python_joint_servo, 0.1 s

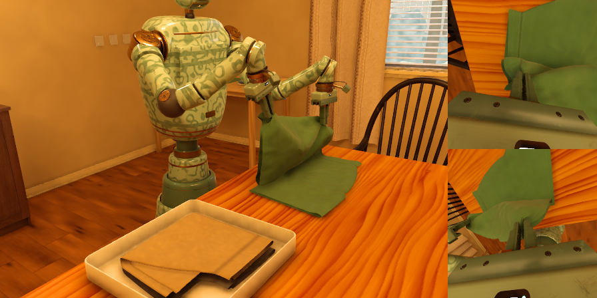R joints 61 24 -35 94 117 -137 106, 528 -135 1033, 8 34 -94, -12 -93 -34, 9. L joints 47 -12 12 82 54 -163 55, 552 219 929, 4 -1 -100, -13 -99 0, 4. Torso joints 352. Base. Camera 1208 -1166 1332, -61 72 -32, 77 64 -3
right.servo_j([1.060, 0.415, -0.611, 1.640, 2.036, -2.389, 1.857])
right.gripper.move(0.009)
left.servo_j([0.827, -0.214, 0.204, 1.423, 0.950, -2.838, 0.960])
left.gripper.move(0.004)
torso.move(0.352)
base.move(0.000, 0.000, 0.000)

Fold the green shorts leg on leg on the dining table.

right.servo_j([1.042, 0.427, -0.602, 1.682, 2.059, -2.411, 1.892])
right.gripper.move(0.004)
left.servo_j([0.813, -0.238, 0.223, 1.452, 0.946, -2.870, 0.960])
base.move(0.008, -0.003, 0.006)
